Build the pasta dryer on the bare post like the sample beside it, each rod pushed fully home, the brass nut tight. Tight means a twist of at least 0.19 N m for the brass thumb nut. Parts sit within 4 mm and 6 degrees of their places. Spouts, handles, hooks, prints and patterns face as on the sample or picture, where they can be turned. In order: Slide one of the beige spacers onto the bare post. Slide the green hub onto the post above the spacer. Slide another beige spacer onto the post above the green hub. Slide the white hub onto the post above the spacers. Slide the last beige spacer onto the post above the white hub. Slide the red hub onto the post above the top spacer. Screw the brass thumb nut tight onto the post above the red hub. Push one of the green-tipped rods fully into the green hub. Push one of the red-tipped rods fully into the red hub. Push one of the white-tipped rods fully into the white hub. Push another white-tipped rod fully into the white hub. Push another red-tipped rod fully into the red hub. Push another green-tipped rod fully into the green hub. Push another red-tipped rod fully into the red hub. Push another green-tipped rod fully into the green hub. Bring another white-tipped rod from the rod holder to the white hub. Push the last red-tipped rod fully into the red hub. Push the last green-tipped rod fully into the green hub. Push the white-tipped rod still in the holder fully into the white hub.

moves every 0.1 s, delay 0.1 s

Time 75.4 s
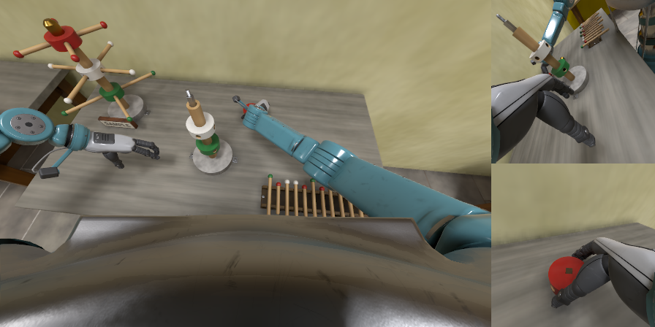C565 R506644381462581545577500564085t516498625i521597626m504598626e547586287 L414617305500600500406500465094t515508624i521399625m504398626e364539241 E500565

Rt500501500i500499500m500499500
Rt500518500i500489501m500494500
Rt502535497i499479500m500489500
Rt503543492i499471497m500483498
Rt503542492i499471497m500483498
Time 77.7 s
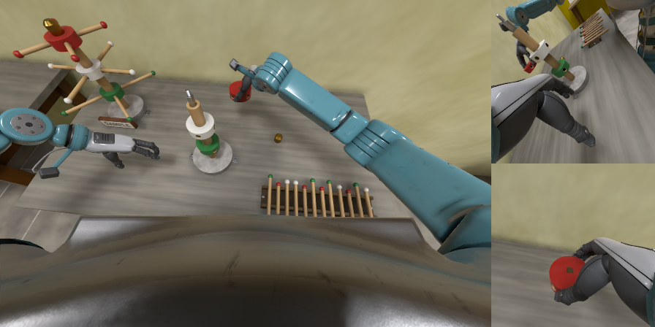C565 R493604369446584511526504596073t515503624i521591626m504591625e570577295 L414617305500600500406500465094t515508624i521399625m504398626e364539241 E500565

R487464487500481501500t501510500i500494500m500496500e507483509
R487465488500481501500t501521499i500487500m500492500e505483509
R487466488500481502500t502534496i499479499m500488499e503483509
R487466487500481502500t502534496i499478499m500487499e501483509
R487466486501481502500t502530497i499480499e499483508
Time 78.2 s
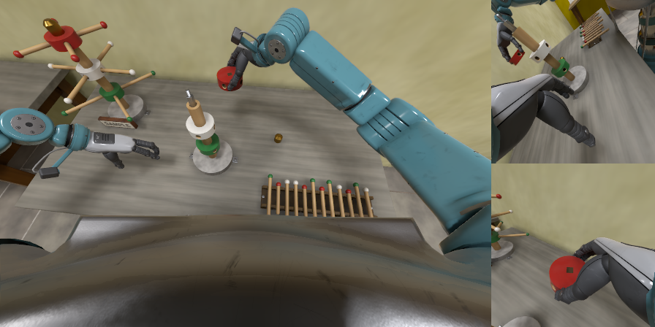C565 R486585361444582491491504599070t515505625i521590626m504591625e573568300 L414617305500600500406500465094t515508624i521399625m504398626e364539241 E500565

R487467486501480503500t501525498i500483500m501489499
R487469486500480503500t501522498i500486499m501491499
R487470485500481502500t500520499i500488500m501492499
R487472484501481501500t500518499i500489500m500493499
R487474483501481502500t500515500i500492501m500494500
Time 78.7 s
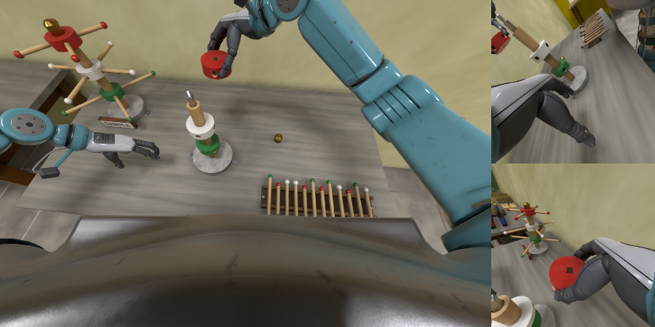C565 R479568353448581473456501590071t515504625i521590625m504590625e570560304 L414617305500600500406500465094t515508624i521399625m504398626e364539241 E500565

R488478481500481502500t500513500i500493500m500495500
R488480480500481501500t500512500i500493500
R488483479500481500500t501514500i500491500m500494500
R487486477500481500500t501515500
R488491475500481500500t501514500
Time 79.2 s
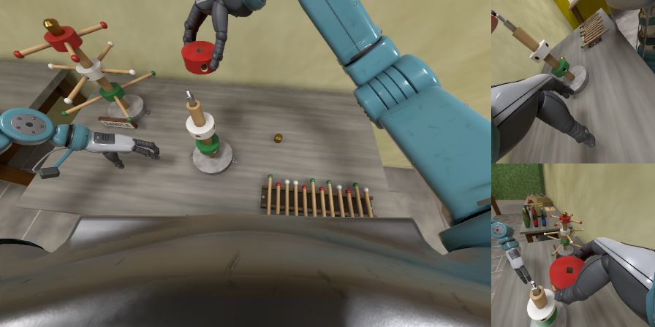C565 R473557341459580456427500568071t515504625i521590625m504591625e563553307 L414617305500600500406500465094t515508624i521399625m504398626e364539241 E500565

R489494474501481500500i500492500
R489497474500481500500
R489499475500482500500t500513500
R491503480500486499500t500512500i499493500
R494505486500491499500m500495499
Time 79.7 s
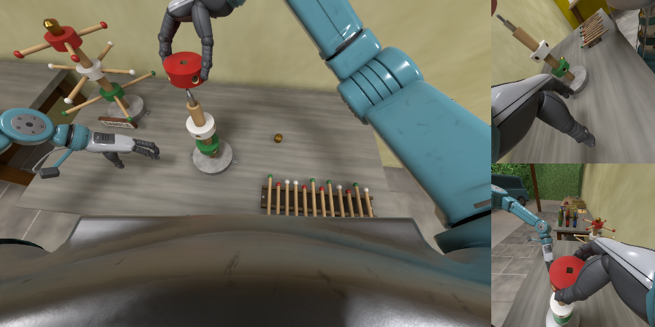C565 R468555327476581446408500540071t515504625i521590625m504591625e554550307 L414617305500600500406500465094t515508624i521399625m504398626e364539241 E500565

R497504493500495500500t501511500
Ri500494501
Rt500510500
Rt500509500i500495500m501496500
Rt500511500i500493500
